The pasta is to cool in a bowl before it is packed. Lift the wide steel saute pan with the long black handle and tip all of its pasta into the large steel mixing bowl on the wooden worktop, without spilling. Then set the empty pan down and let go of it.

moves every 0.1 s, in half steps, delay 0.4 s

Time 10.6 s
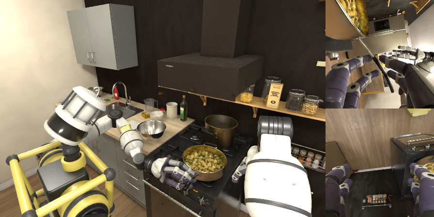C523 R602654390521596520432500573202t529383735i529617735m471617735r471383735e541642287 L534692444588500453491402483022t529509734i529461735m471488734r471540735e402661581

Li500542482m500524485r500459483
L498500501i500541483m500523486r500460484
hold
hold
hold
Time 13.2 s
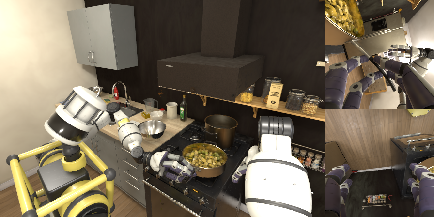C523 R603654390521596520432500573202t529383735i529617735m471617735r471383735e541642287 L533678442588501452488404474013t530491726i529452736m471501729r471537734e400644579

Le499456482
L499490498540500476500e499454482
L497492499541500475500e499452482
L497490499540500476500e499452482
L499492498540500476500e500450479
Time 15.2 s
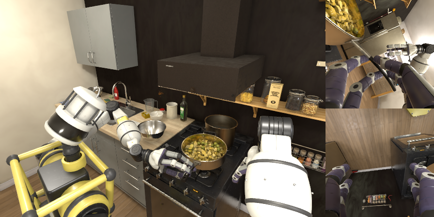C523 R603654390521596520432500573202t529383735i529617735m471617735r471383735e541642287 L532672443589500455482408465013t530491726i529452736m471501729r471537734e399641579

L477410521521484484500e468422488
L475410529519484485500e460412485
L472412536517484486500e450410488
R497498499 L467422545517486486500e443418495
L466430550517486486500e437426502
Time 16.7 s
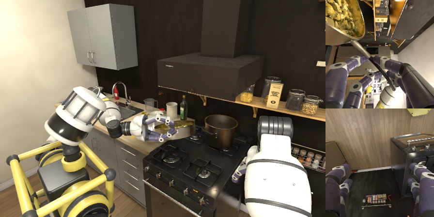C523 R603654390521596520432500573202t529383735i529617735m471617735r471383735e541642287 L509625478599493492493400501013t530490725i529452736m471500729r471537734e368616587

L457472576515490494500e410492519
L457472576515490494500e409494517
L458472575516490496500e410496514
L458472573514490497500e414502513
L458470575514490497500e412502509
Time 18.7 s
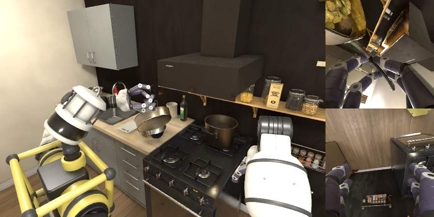C523 R602654390521596520432500573202t529383735i529617735m471617735r471383735e541642287 L479603543599493514487413548011t530490725i529453736m471499730r471536733e307630605

hold
L499492498515500503500
L499492498514502506500
hold
hold
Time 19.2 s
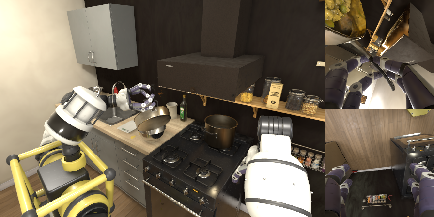C523 R603654390521596520432500573202t529383735i529617735m471617735r471383735e541642287 L479603543599495514488414550011t530490725i529453736m471499730r471536733e307631605

L498490496517498502500
L500490496515500503500
hold
L497490499515500503500
hold
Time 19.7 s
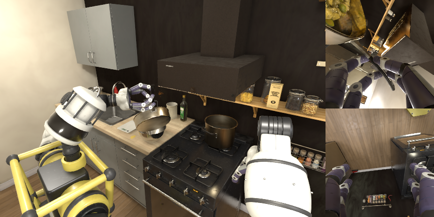C523 R603654390521596520432500573202t529383735i529617735m471617735r471383735e541642287 L479603543599497514491415551011t530490725i529453736m471500730r471536733e307630605

L499492498516500505500
hold
hold
hold
hold
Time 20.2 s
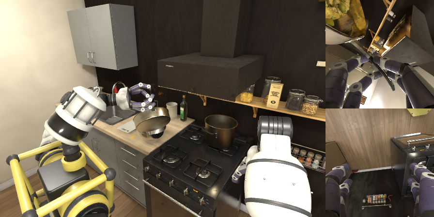C523 R603654390521596520432500573202t529383735i529617735m471617735r471383735e541642287 L479603543599499514492415553011t530490725i529453736m471500730r471536733e306629604

hold
hold
hold
hold
L500488500515500503500
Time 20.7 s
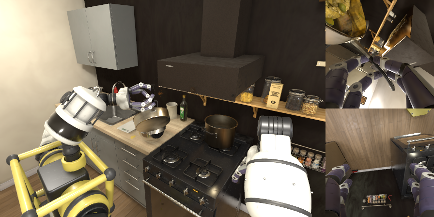C523 R603654390521596520432500573202t529383735i529617735m471617735r471383735e541642287 L479603543599500514492415553011t530490725i529453736m471500730r471536733e306628604

L501486506513500502500
L500482516510502501500
L500480525507504501500
L500476534503506501500
L499472541500506500500
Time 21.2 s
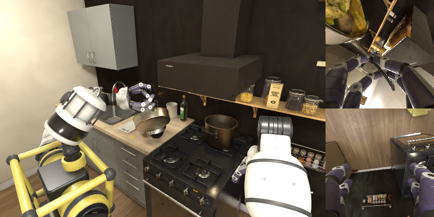C523 R603654390521596520432500573202t529383735i529617735m471617735r471383735e541642287 L480603544599500514493416553011t530490725i529453736m471500730r471536733e306628604

L495470546497506499500
L492472545497506499500
L489474542496506500500
L490476540495504498500
L488476541493504499500
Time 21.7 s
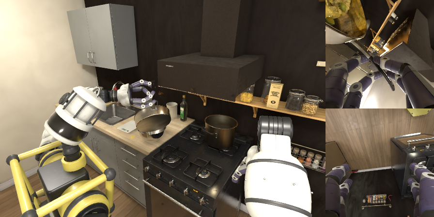C523 R603654390521596520432500573202t529383735i529617735m471617735r471383735e541642287 L480600551599501510494421561011t530490725i529454736m471500730r471536733e302632605

L489478538490504499500
L490476540490504499500
L490478537488504499500
L490476537487502498500
L491480534486502499500
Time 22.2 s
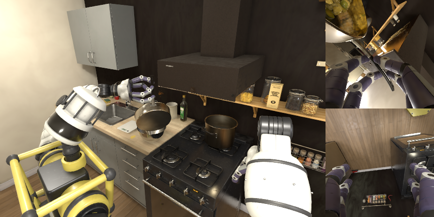C523 R603654390521596520432500573202t529383735i529617735m471617735r471383735e541642287 L478596563600501505497432573010t531491725i529456736m471499730r471535733e294637605

L493478533483502498500
L497480533483502498500
L497482531483500498500e493502499
L496482530481500499500e493502499
L496480530480500497500e496504500
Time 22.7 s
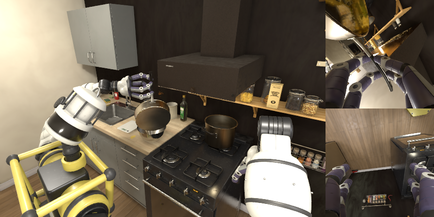C523 R603654390521596520432500573202t529383735i529617735m471617735r471383735e541642287 L476592573600500501499446584007t532493726i529460736m471498730r471533733e290640605

L497484529481500499500e496506502
L497486529479500500500e496506502
L496484527478500498500e496502500
L495484525478500498500
L495486525478500498500
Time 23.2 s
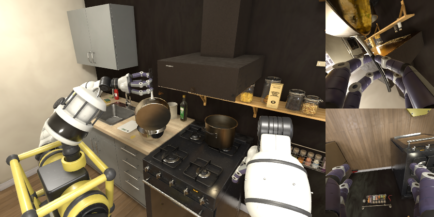C523 R603654390521596520432500573202t529383735i529617735m471617735r471383735e541642287 L475589582600500500500463593006t533495727i529464735m471496731r471530732e288642605

L496488527477498499500t496483490i500537483r500471487
L496488527476498497500
L495488525476500497500
L495490525476500497500i500533485m500534480r500474488
L496490527474500498500
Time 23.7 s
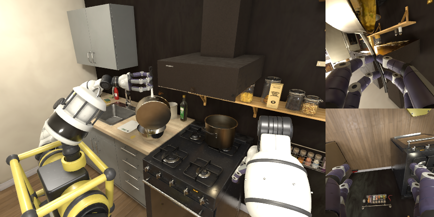C523 R603654390521596520432500573202t529383735i529617735m471617735r471383735e541642287 L475588590600500499501480598005t533500730i529470734m471494732r471525731e288643606

L497490524474500498500
L497490524473500496500
L496492527471500497500
L496494527473498496500
L496492530474498498500
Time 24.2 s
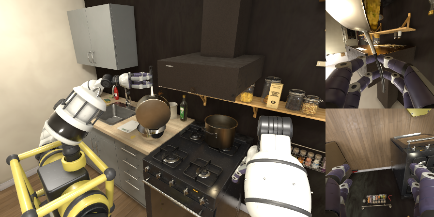C523 R603654390521596520432500573202t529383735i529617735m471617735r471383735e541642287 L475588597600500499501499600004t533504731i529474732m471491732r471522730e288645606

L494494531474500498500e496504500
L495494532471500497500e496504500
L494498535470500496500i500522490m500539478e496508500
L494498535470500496500e498508501
L493500538471500497500t497469484i500518492m500541477r500482492e496512502
